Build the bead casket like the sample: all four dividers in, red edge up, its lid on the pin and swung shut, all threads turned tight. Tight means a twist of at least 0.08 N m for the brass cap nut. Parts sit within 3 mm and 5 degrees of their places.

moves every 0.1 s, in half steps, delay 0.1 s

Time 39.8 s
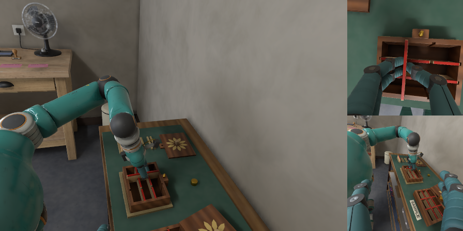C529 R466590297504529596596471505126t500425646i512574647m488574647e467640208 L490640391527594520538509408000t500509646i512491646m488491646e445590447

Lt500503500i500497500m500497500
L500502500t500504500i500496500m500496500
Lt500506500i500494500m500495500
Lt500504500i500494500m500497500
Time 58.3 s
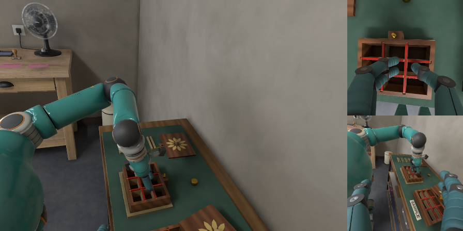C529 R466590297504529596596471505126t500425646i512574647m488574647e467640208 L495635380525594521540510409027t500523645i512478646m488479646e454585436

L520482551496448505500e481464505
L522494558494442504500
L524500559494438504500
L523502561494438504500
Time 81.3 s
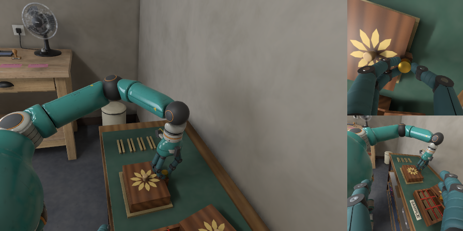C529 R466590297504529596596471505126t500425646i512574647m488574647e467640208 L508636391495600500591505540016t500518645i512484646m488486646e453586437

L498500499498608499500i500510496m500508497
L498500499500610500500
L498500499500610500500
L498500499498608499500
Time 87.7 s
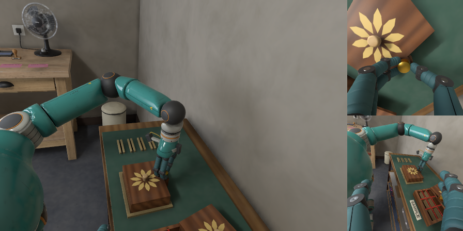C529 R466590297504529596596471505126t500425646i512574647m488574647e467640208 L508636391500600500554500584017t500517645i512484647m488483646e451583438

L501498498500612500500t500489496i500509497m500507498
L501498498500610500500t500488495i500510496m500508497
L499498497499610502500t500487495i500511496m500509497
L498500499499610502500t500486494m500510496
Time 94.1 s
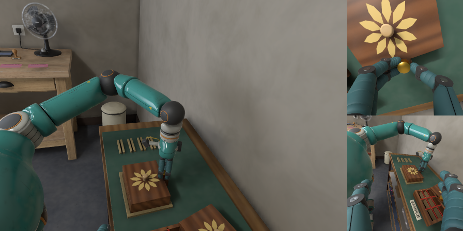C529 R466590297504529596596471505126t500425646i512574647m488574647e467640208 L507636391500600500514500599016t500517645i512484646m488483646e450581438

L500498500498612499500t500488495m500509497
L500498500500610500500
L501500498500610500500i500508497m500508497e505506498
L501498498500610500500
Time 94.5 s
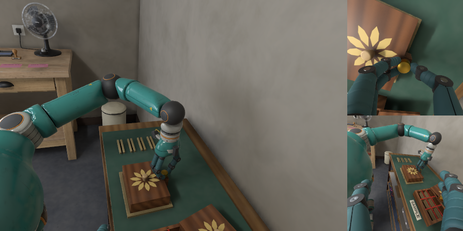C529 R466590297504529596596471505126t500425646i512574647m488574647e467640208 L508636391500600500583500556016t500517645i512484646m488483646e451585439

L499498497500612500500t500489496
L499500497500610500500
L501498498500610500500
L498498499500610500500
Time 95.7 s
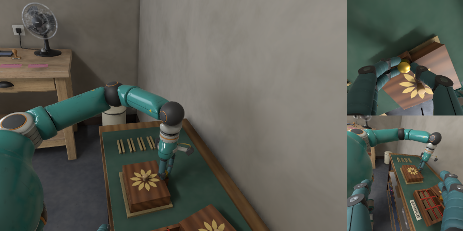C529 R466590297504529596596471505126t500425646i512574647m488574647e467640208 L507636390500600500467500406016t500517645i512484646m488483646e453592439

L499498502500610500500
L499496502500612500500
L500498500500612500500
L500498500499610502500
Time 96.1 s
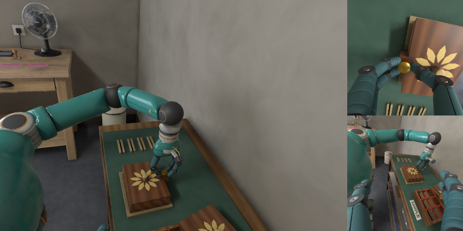C529 R466590297504529596596471505126t500425646i512574647m488574647e467640208 L507636391500600500408500461016t500517645i512484646m488484646e454594440

L502498501499610502500t500492497i500506498m500506498
L502498501500610500500t500497499i500502499m500502499
L502496501498604499500t500501500i500499500m500499500e500498500
L500496500500566500500t500502500i500498500m500498500
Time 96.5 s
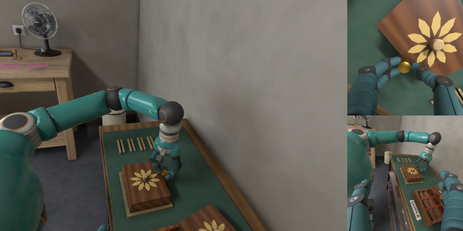C529 R466590297504529596596471505126t500425646i512574647m488574647e467640208 L507636391500600500409500541017t500518646i512484646m488483646e454597440

L500498500500524500500t500503500i500497500m500497500
Lt500503500i500496500m500496500
hold
Lm500498500
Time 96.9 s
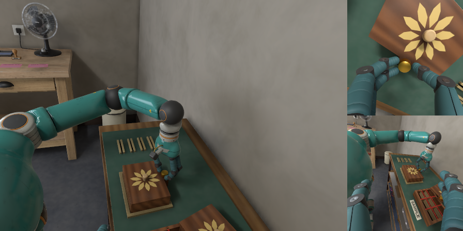C529 R466590297504529596596471505126t500425646i512574647m488574647e467640208 L507636391500600500419500558025t500522646i512480647m488480646e454596440

L498500499500470500500
L498500499500426500500i500499500
L498500499500398500500
L499498497500390500500
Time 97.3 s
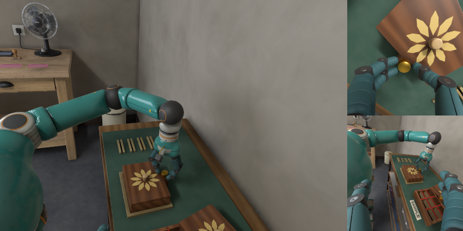C529 R466590297504529596596471505126t500425646i512574647m488574647e467640208 L507636391500600500403500525027t500523646i512479647m488479646e454596440

L501498498500390500500
L501500498500390500500
L500500500500388500500e496486499
L500500500500390500500
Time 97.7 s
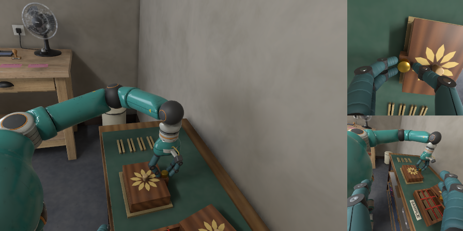C529 R466590297504529596596471505126t500425646i512574647m488574647e467640208 L507636390500600500416500445027t500523646i512478647m488479646e454594440

L503498499502390501500
L503500499502390501500
L500500500500390500500
L500500500501390498500e496486500
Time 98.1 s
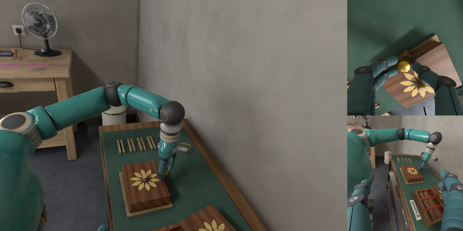C529 R466590297504529596596471505126t500425646i512574647m488574647e467640208 L507636390500600500484500401027t500523646i512478647m488479646e454592439

L502500501501390498500
L502500501500390500500
L502500501500388500500
L502500501500390500500
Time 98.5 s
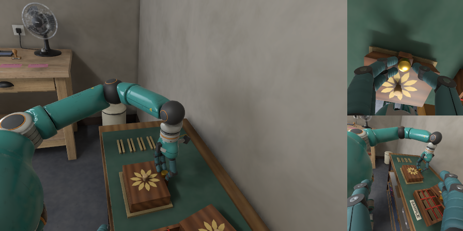C529 R466590297504529596596471505126t500425646i512574647m488574647e467640208 L507636390500600500562500422027t500523646i512478647m488479646e453590439

L499500502501390498500e497480497
L499500502502390501500
L500500500500390500500
L499500502500388500500
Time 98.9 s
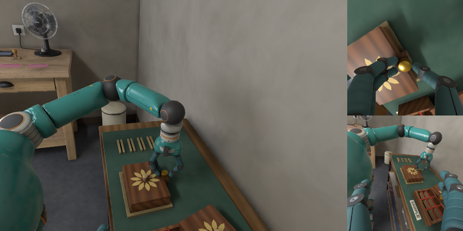C529 R466590297504529596596471505126t500425646i512574647m488574647e467640208 L507636391500600500600500493027t500523646i512478647m488479646e452586439

L499500502503388499500
L499500502503390499500
L500500500500390500500
L499500502500390500500e494482498
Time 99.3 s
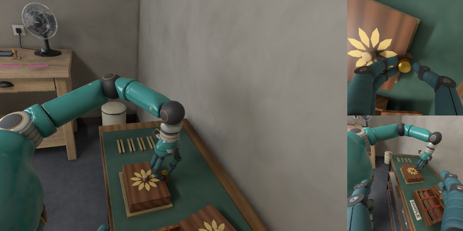C529 R466590297504529596596471505126t500425646i512574647m488574647e467640208 L507636391500600500564500577027t500523646i512478647m488479646e451584439

L499502502500390500500
L498502499501390498500t500498499i500501500
L498502499501390498500t500494499i500505500m500504500
L497502501500388500500
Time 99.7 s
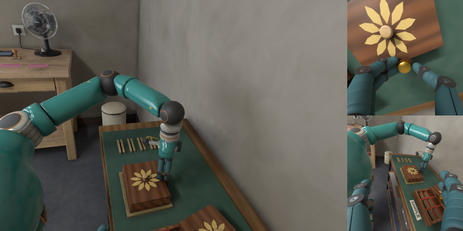C529 R466590297504529596596471505126t500425646i512574647m488574647e467640208 L507636391500600500498500600026t500522646i512479647m488479646e450581438

L499502502500418500500t500495500i500505500m500504500
L500500500500462500500t500501500i500501500m500499500
Lt500492497i500506498m500506498
Lt500486494i500511496m500511496
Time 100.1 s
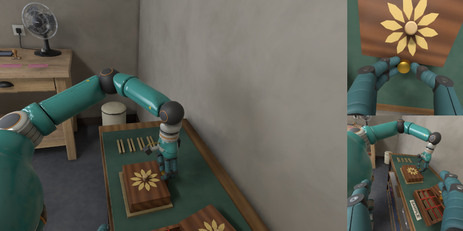C529 R466590297504529596596471505126t500425646i512574647m488574647e467640208 L507636391500600500451500587020t500519646i512483647m488481647e450579438

Lt500488495i500508497m500509497
L501500498500530500500t500487495i500509497m500510497e501500498
L501498498500574500500t500488495
L503498499500602500500i500509497
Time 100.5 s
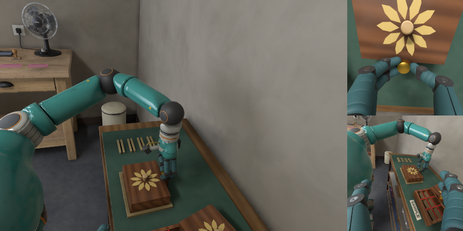C529 R466590297504529596596471505126t500425646i512574647m488574647e467640208 L507636391500600500466500594016t500517645i512484646m488483646e450579438

L503498499500610500500t500486494i500510496m500511496
L501498498499610502500t500487495m500510497e504508500
L501498498499610502500t500485494i500511496m500511496
L501498498500612500500t500484493i500512496m500512496
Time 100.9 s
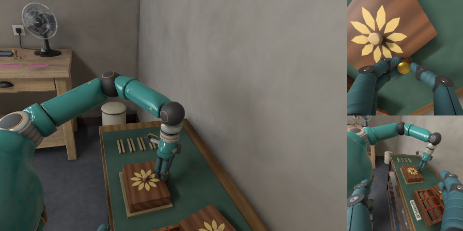C529 R466590297504529596596471505126t500425646i512574647m488574647e467640208 L507636391500600500546500589015t500517645i512485646m488483646e451582438

L501498498498612499500t500483493
L501498498499610502500
L499498497500610500500t500484493
L499500497500612500500
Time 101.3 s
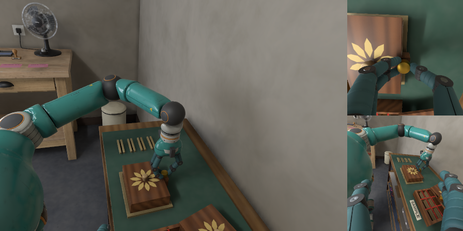C529 R466590297504529596596471505126t500425646i512574647m488574647e467640208 L508636391500600500597500526015t500516645i512485646m488483646e452586439

L498498499500610500500t500487495i500509497m500509497e503504499
L498498499499610502500t500486494i500510496m500510496
L498498499499610502500
L498500499500612500500t500488495i500508497m500509497
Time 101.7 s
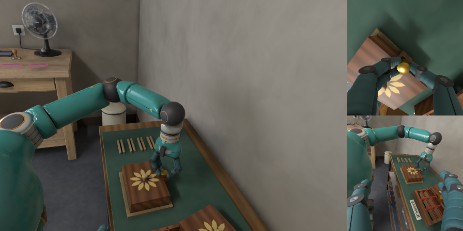C529 R466590297504529596596471505126t500425646i512574647m488574647e467640208 L508636391500600500584500446015t500516645i512485646m488483646e452588439

L498498499498612499500t500487495i500509497
L498498499498610499500
L498498499500610500500e502508501
L498498499500610500500
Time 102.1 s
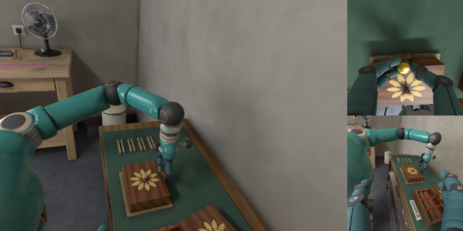C529 R466590297504529596596471505126t500425646i512574647m488574647e467640208 L507636390500600500517500401015t500516645i512485646m488483646e453591439

L500498500499610502500t500492497i500505498m500505498
L499498502499612502500i500504498
L499498502498612499500e499506504
L499498502498610499500
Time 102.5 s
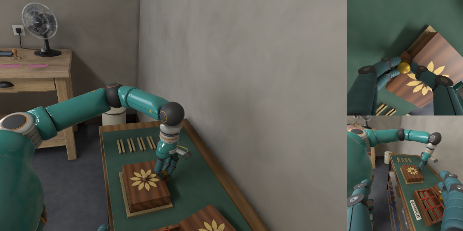C529 R466590297504529596596471505126t500425646i512574647m488574647e467640208 L507637390500600500438500421016t500517645i512484646m488483646e454594439

L499496502500610500500
L500498500500612500500t500490496i500506498m500506498
L500498500500612500500
L502498501500612500500t500495498i500503499m500503499e501502498
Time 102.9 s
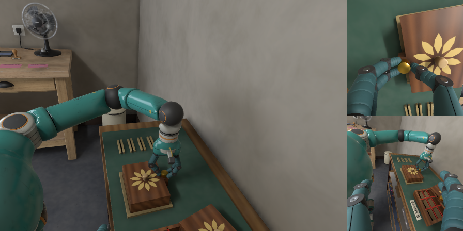C529 R466590297504529596596471505126t500425646i512574647m488574647e467640208 L507637391500600500400500493016t500517645i512484646m488483646e454595440

L502496501499610502500t500501500i500499500m500499500
L502496501499582502500t500502500i500498500m500498500
L500498500500538500500t500502500i500497500m500497500
Lt500503500i500497500m500496500
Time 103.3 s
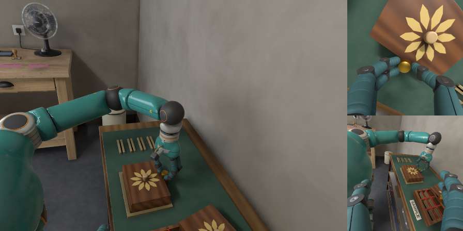C529 R466590297504529596596471505126t500425646i512574647m488574647e467640208 L507636391500600500418500557020t500520646i512482646m488482646e454596440

Lm500497500
Li500498500m500499500
L500500500500472500500t500502500i500498500
L500498500500430500500m500500501
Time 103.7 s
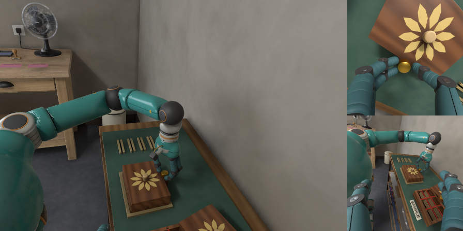C529 R466590297504529596596471505126t500425646i512574647m488574647e467640208 L507636391500600500417500555025t500522646i512480646m488479646e454597440

L501498498500402500500
L501498498500394500500
L501498498500394500500e499488502
L500500500500394500500
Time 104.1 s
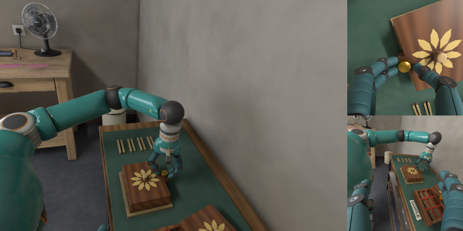C529 R466590297504529596596471505126t500425646i512574647m488574647e467640208 L507636391500600500401500487027t500523646i512479646m488479647e454596440

L500500500502396501500m500499500
L501500498502394501500
L501500498501394498500e496486500
L501502498501394498500
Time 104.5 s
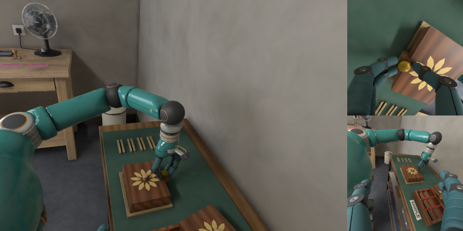C529 R466590297504529596596471505126t500425646i512574647m488574647e467640208 L507636390500600500440500420028t500523646i512479646m488478647e454593439

L500500500500394500500
L502498501500394500500
L502500501500394500500
L500502500500394500500e499486497
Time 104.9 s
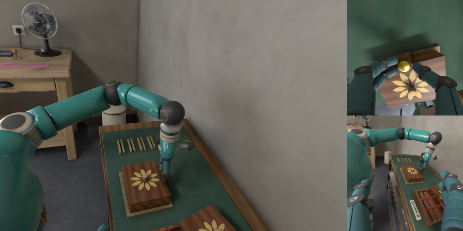C529 R466590297504529596596471505126t500425646i512574647m488574647e467640208 L507636390500600500516500401028t500523646i512479646m488478647e453591439

L500500500503394499500
L502500501503396499500
L501502503500396500500
L501502503500394500500t500499500m500502500
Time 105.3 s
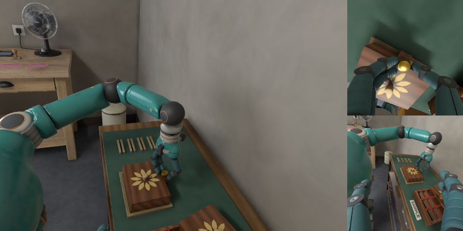C529 R466590297504529596596471505126t500425646i512574647m488574647e467640208 L508636390500600500581500442028t500523646i512479646m488478647e453589439

L499502502500394500500t500494500i500504501m500506500e496486499
L500502500501394498500
L500502500501422498500t500495500i500505500m500506500
L500502500500466500500t500499499i500501499m500501499
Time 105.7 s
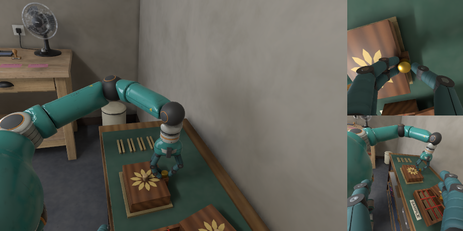C529 R466590297504529596596471505126t500425646i512574647m488574647e467640208 L508636391500600500599500515020t500519646i512481647m488482647e452586439

Lt500493497i500505498m500506498
Lt500486494i500509496m500510496
Lt500482492i500512495m500513495
L500498500500526500500t500483493i500511496m500511496
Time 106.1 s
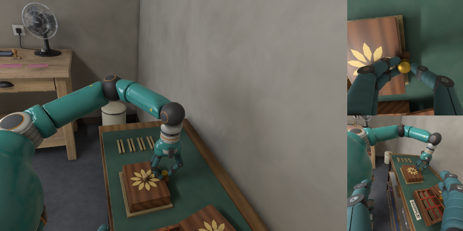C529 R466590297504529596596471505126t500425646i512574647m488574647e467640208 L508637391500600500597500523016t500517645i512484646m488485646e452586439

L498498499500568500500m500511496
L498498499500596500500i500511496
L501498498500604500500
L501498498500606500500e503504499
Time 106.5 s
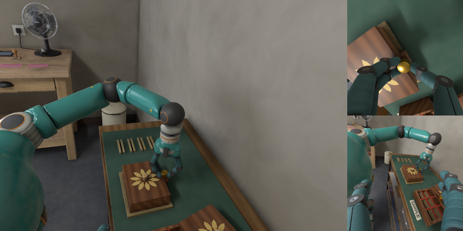C529 R466590297504529596596471505126t500425646i512574647m488574647e467640208 L508637391500600500596500471015t500517645i512484646m488485646e452588439

L500498500500604500500
L498498499498604499500
L500498500498604499500
L500498500500604500500
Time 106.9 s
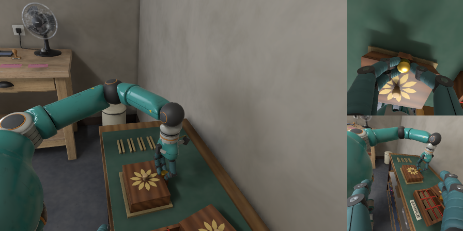C529 R466590297504529596596471505126t500425646i512574647m488574647e467640208 L507637390500600500538500408015t500517645i512484646m488485646e453591440

L500498500500604500500
L500498500500596500500
L500498500500584500500
L500498500499578502500e500502500
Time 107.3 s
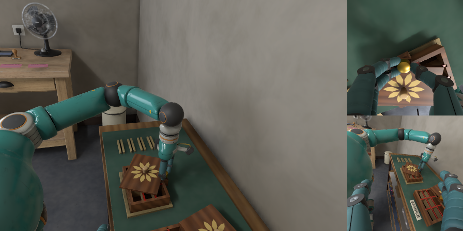C529 R466590297504529596596471505126t500425646i512574647m488574647e467640208 L507637391500600500476500403015t500517645i512484646m488485646e453593440

L500498500499576502500
L500496500498574499500
L501496498498574499500
L500498500500574500500
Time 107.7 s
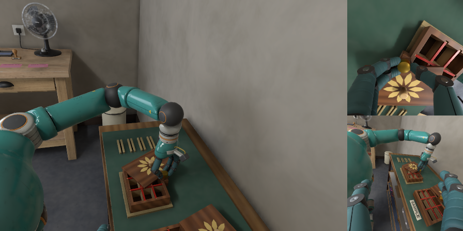C529 R466590297504529596596471505126t500425646i512574647m488574647e467640208 L507637391500600500428500431015t500517645i512484646m488485646e453594440

L502498501500576500500
L502496501499574502500
L500496500499574502500e500498500
L501498498500556500500
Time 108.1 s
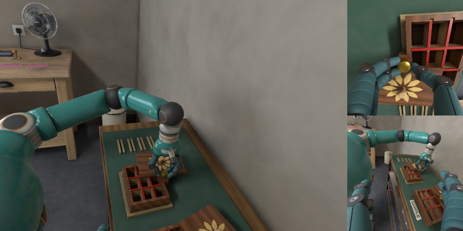C529 R466590297504529596596471505126t500425646i512574647m488574647e467640208 L507637391500600500402500479015t500517645i512483646m488486646e454596440

L501498496500526500500i500514495m500508497
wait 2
Lt500489496i500510497m500504499
Lt500497499i500503500m500501500
Lt500501500i500499500m500499500
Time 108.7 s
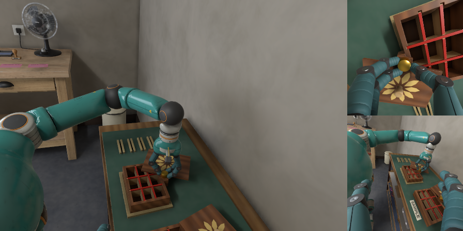C529 R466590297504529596596471505126t500425646i512574647m488574647e467640208 L507637392500600500400500497014t500517645i512482646m488488645e454595440

Lt500502500i500498500m500498500
Lt500503499i500497499m500497499
Lt500503500i500495500m500495500
Lt500505500i500496500m500491500
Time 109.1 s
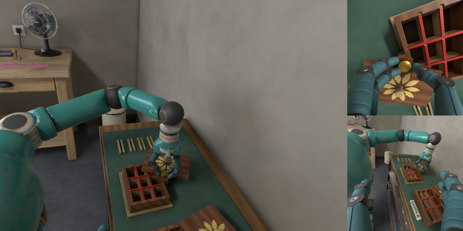C529 R466590297504529596596471505126t500425646i512574647m488574647e467640208 L507637391500600500400500498021t500520645i512480646m488485646e454595440

L500500500500500500500m500490500
Lm500494500
Lt500501500
L500498500t500499500m500499501
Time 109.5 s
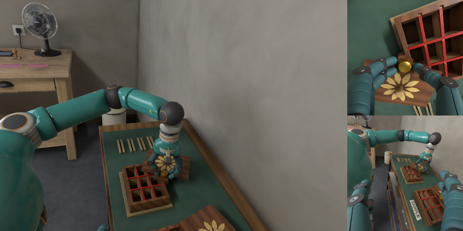C529 R466590297504529596596471505126t500425646i512574647m488574647e467640208 L507636391500600500400500498032t500525645i512477646m488476646e454595440

L500484500t500496499i500502500m500502500
L500468504t500499500i500501500m500502500e495468496
L501460524499496502500t500496499i500503500e485462505
L504462545499492502500t500501500i500499500m500501500e483472510
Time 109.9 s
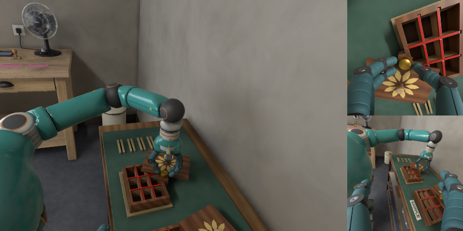C529 R466590297504529596596471505126t500425646i512574647m488574647e467640208 L507633391500600500400500498029t500523645i512477646m488476646e454592439

L506480561499490504500e483492517
L509494564499490504500t500502501e482498519
L507500552499490502500
L505498536499494502500
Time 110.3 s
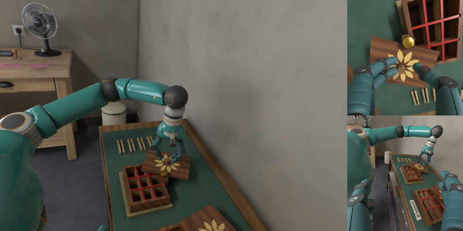C529 R466590297504529596596471505126t500425646i512574647m488574647e467640208 L508628403498600499400498491029t500523645i512477646m488477646e449589443

L501502518
hold
L500500500
hold
